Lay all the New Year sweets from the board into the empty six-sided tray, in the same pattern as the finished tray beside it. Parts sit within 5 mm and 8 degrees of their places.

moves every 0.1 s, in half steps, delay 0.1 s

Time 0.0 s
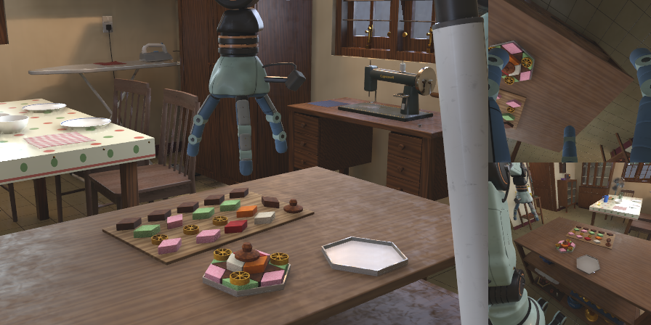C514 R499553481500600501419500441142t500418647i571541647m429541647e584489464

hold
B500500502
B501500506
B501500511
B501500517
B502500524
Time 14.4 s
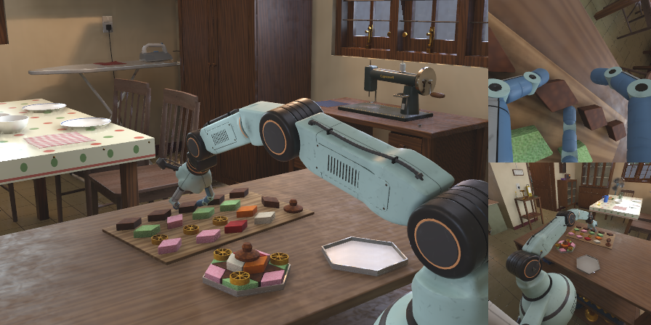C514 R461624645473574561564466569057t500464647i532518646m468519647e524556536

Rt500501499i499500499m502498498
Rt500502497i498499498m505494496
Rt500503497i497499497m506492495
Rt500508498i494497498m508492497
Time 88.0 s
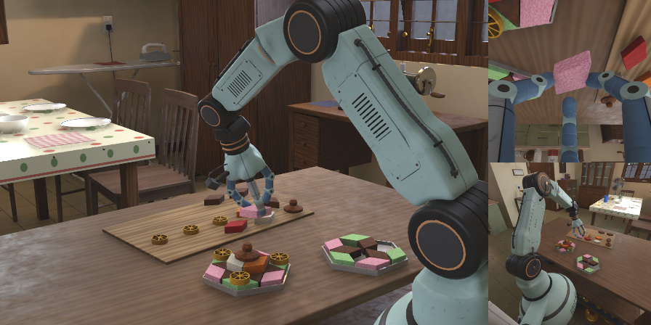C514 R512606577532592524487479597035t500472646i524516647m483509644e534506499

R628506498499556498500
R628508500499556498500
R626512500499554498500i495491497
R626516500499554498500
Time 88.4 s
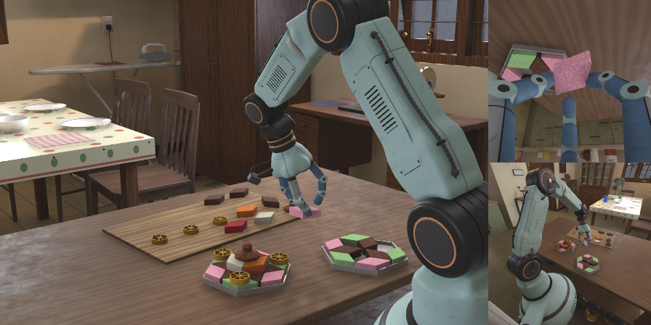C514 R540607576539592509527480594035t500472646i524516647m483509644e543503503

R624522499500554500500
R621528497500552500500
R611540498499546498500
R591546499499538498500
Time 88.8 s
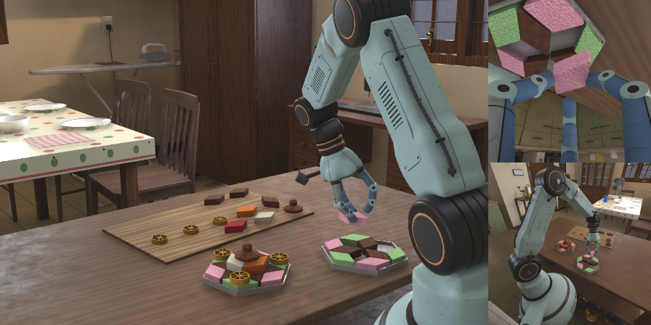C514 R567611575539592492563480576035t500472646i524515647m483509644e554502511

R558542499499524498500
R527534499499512498500
R508518500
R501506502502500499500
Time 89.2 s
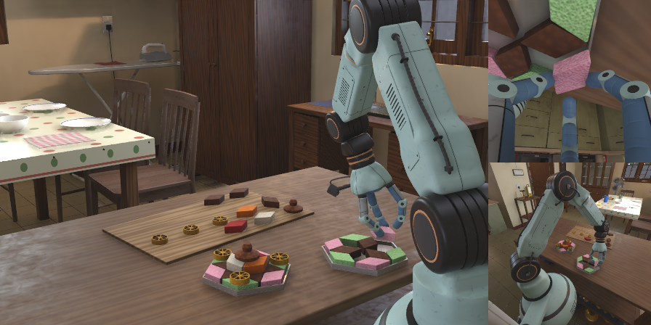C514 R581620575537591483576480562035t500472646i524515647m483509644e561506520

hold
hold
R506500498501500502500
R512502497501502504500
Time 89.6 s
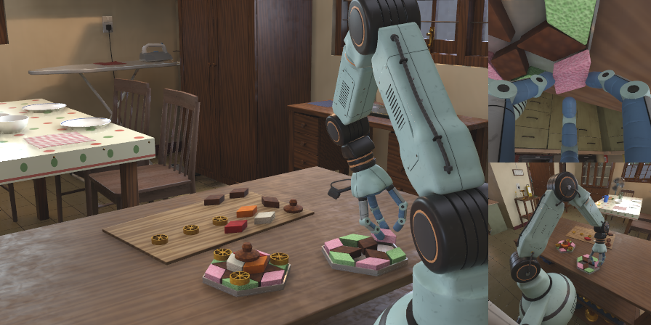C514 R581621575537592484576480561035t500472646i524515647m483509644e561506520

R508508498
R502512499
R498514499
R497512497
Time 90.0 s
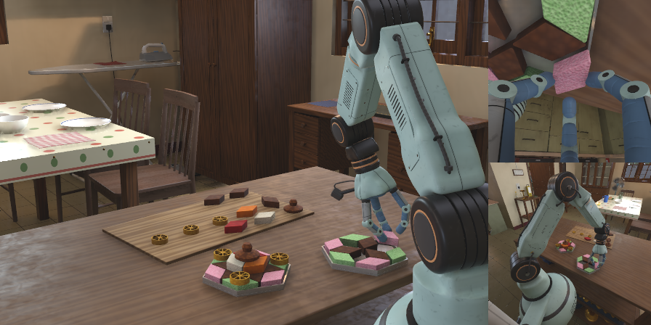C514 R583623575535592484577481561035t500472646i524515647m483509644e562506520

R497510497
R498510499
R501510502
R502508501
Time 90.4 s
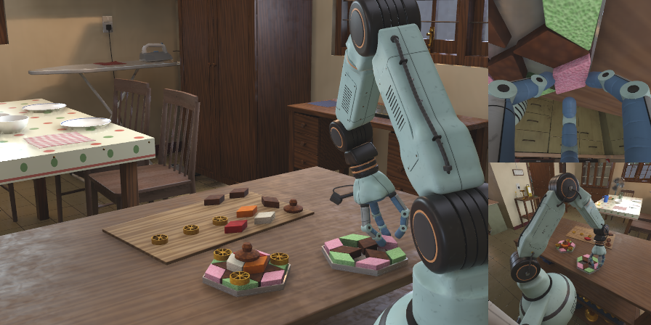C514 R582625574535592484577481561035t500472646i524515647m483509644e561507521

R501504502
hold
R500500500
hold
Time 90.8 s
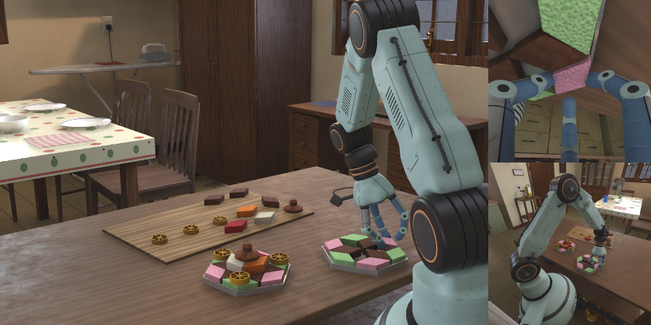C514 R582626574535592484577481561035t500472647i524515647m483509644e561508522

Rt500505499i496494498
Rt500502500i499498500
R500498500t500499500i501501500m499501500
Rt500497499i503502500m497502500
R502496499t500495499i504502499m495503500
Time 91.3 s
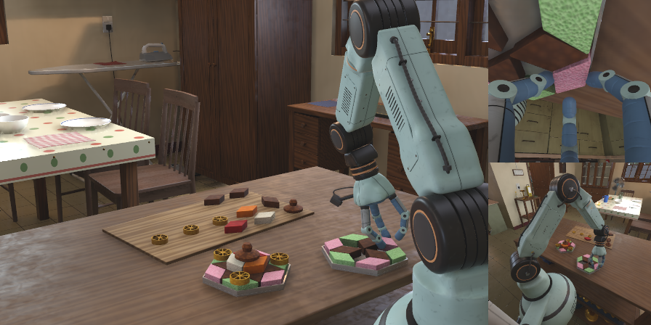C514 R582626574535592484577481561037t500471647i525516647m483510644e561508522

R502494499t500485500i513507500m483510502
R502488499t500488500i511505500m484510502
R499478502t500492500i508503500m486508502
R488468509502500501500
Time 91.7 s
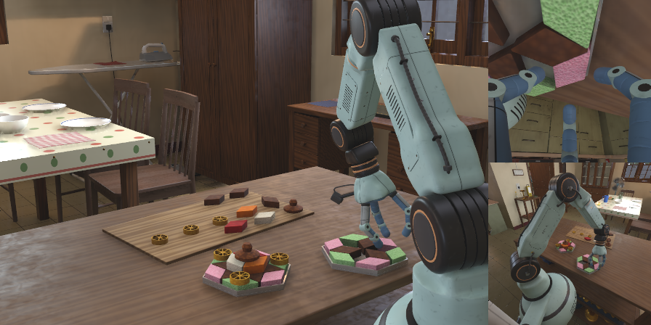C514 R583625574535592484577481561061t500459647i534521647m471517645e561507521

R457466534513498501500m496502501
R425470561523494502500
R409480571528494503500
R406486574528494505500
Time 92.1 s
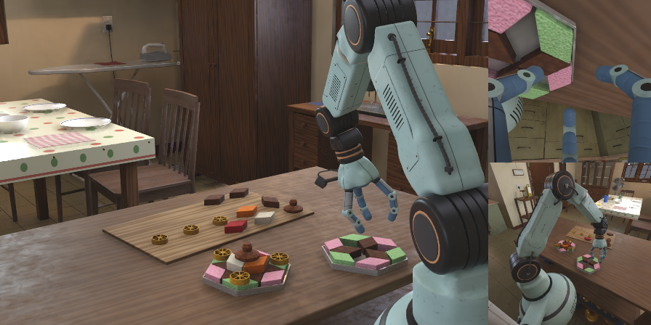C514 R571617584535594496576475560069t500457646i537521647m464521647e558506518

R406490576529492507500
R406492576527492509500
R408494576527492509500
R406498576530492511500
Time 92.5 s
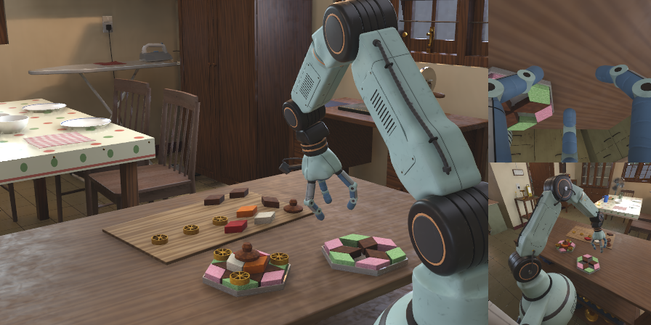C514 R553615599530594514574467558069t500457646i537521647m463521647e550509519

R406498576528492511500
R408500576528492513500
R405500578528492513500
R407500578526492514500
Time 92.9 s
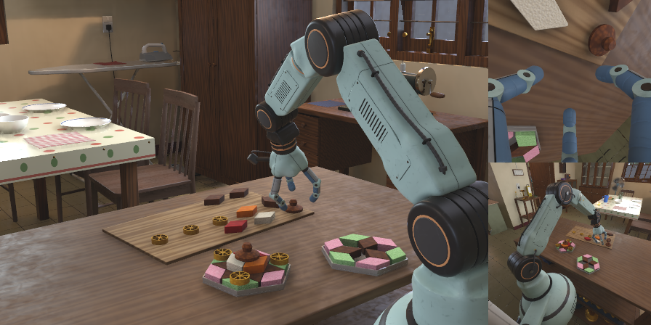C514 R530614618520591537574461554069t500457646i537521647m463521647e543515522

R407502578527492516500
R407504578527490516500
R409506577525490516500
R407506578525490518500
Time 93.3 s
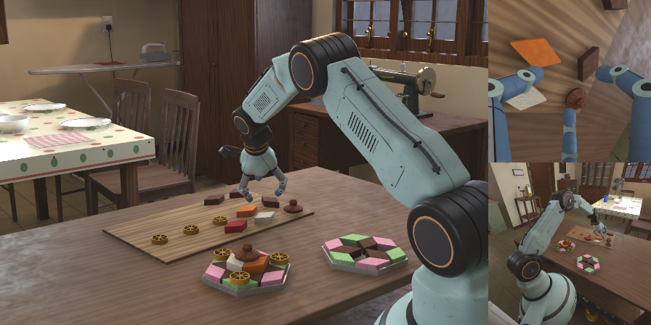C514 R512614633510585552575459552069t500457646i537521647m463521647e536525527

R407508578524490521500
R410510577523490519500
R414512574522490519500
R424514565519490518500
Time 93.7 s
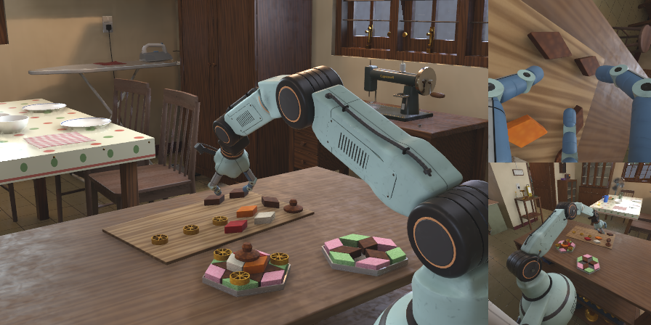C514 R489615652494574567577461550069t500457646i537521647m463521647e531541535

R446514547516492512500
R470514528510494508500
R487508514
R497504505
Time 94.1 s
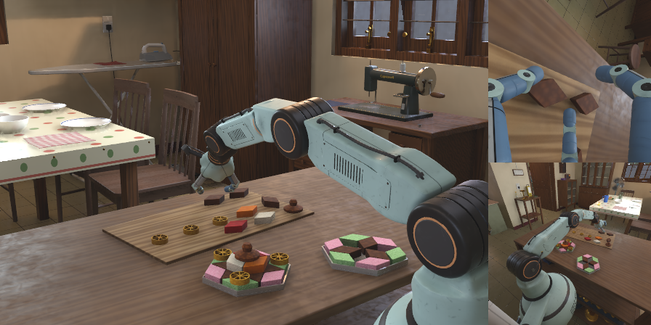C514 R478618660485567573578463551069t500457646i537521647m463521647e529557541

hold
hold
R503508497
R505516495
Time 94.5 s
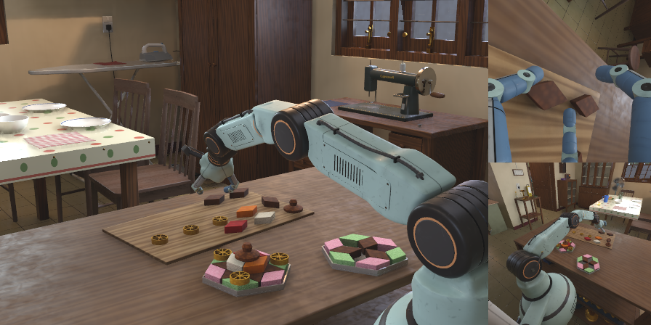C514 R478618661485567573578463551069t500457646i537521647m463521647e529558541

R503520495
R499522498
R500522500
R500518500
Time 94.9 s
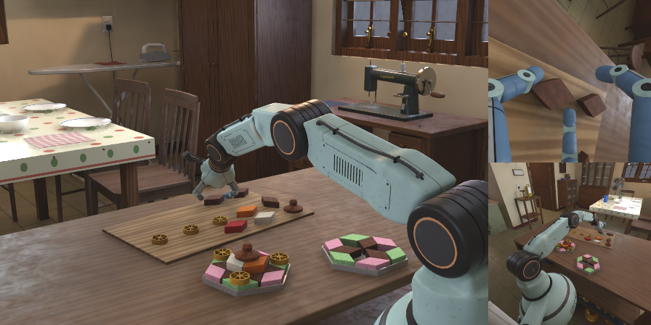C514 R479622660485567573578463551069t500457646i537521647m463521647e529558541

R502512499
hold
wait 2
Rt500512500i490494500m511494500
hold
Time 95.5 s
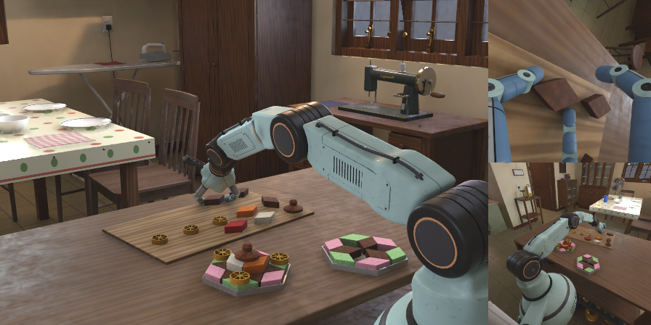C514 R479624660485567573578463551069t500457646i537521647m463521647e529559541

Rt500512500i490494500m511494500
Rt500512500i489494500m511494500
Rt500501500i498499500m502498499
Rt500503498i496498498m506495497
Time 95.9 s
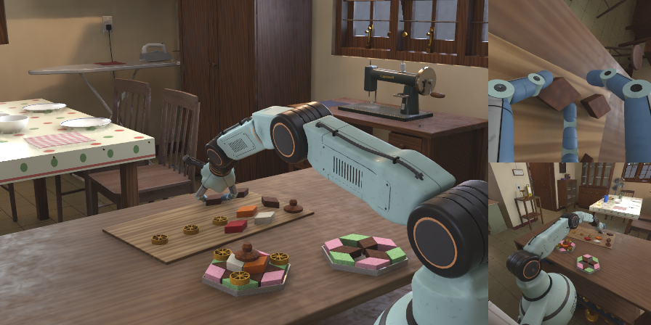C514 R479624660485567573578463551045t500470647i526515647m474517648e529559541

Rt500503497i496498497m507492495
Rt500505498
R500492500t500509498i495497498m508492497
R500482500m506492498
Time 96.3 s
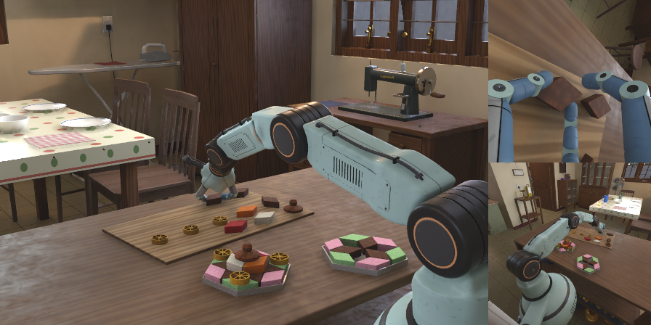C514 R479624660485567573578463551040t500469646i521512644m476516646e529559541

R508476492500494500500
R523478477500484500500m506490497
R533480469500480500500
R532488473500482500500
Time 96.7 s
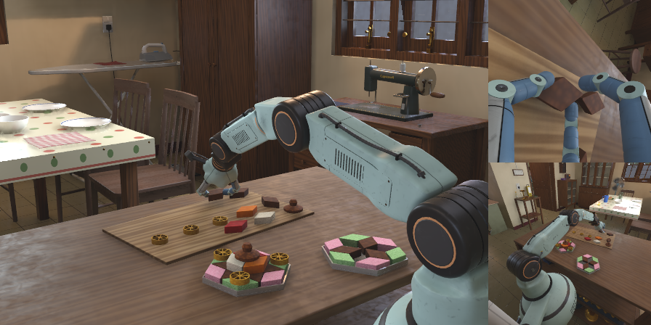C514 R480621659482567572576463553037t500471646i518510643m476517647e530551539

R526494479500484500500
R518498483498488501500
R517496485498490501500
R515498486499490498500
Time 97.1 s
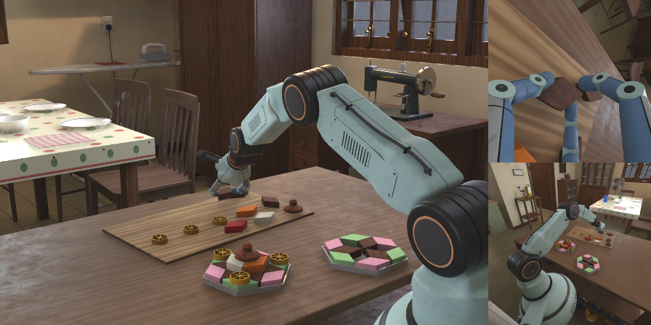C514 R486619652472567569568463563037t500471646i518510643m476517647e535540537

R515498488499490498500
R515498488500490500500
R515498488500490500500
R517498485500490500500m506489497
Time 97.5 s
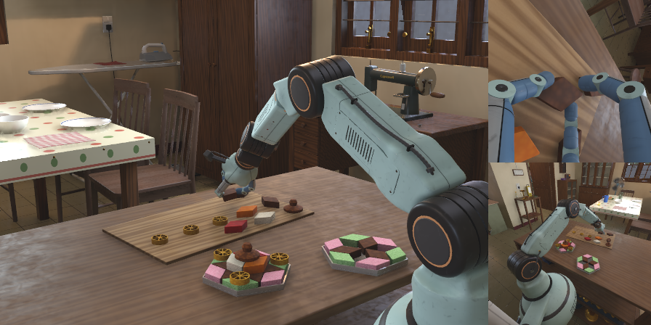C514 R490618649467567567563463568037t500471646i518510643m476517647e537536536

R518500483500488500500
R522498480500486500500
R527498476498482501500
R533496469498478501500
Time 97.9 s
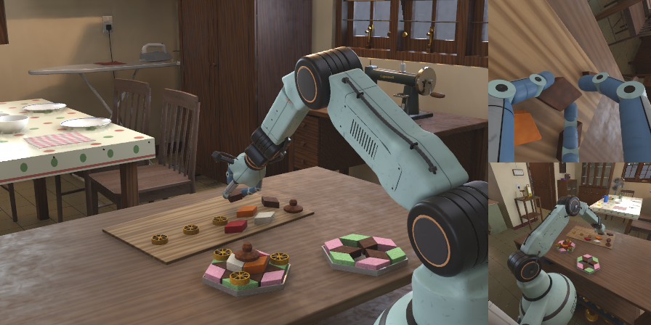C514 R493618646462567564557463573037t500471646i518510643m475516647e540531535

R547496457500468500500
R565496440500456500500
R579494430500448500500
R587494422500442500500
